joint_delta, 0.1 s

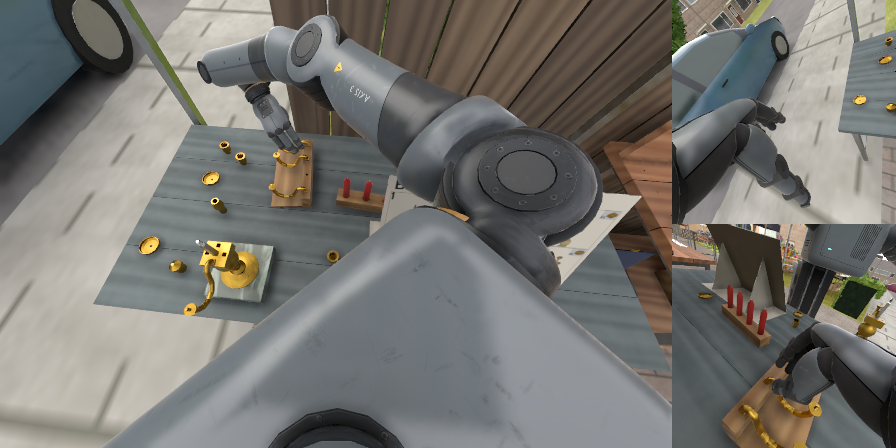R joints 86 27 -112 35 138 -115 -132, 555 -260 110, -26 -30 -92, -91 39 13, 17, tips 16 30 123, 25 64 125, 6 64 125, -13 40 67. L joints -32 72 75 125 95 -97 13, 347 498 409, 0 0 -100, -100 0 0, 96, tips 17 13 122, 29 -106 123, 6 -107 125, -18 -107 121. Torso joints 597. Base. Head -39 64. Camera 99 -38 590, 34 -27 -90, -63 -78 0

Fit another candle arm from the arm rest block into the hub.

R496496503492499503503501t500500500i500500500m500501500r500500499 L500500499499500500500500
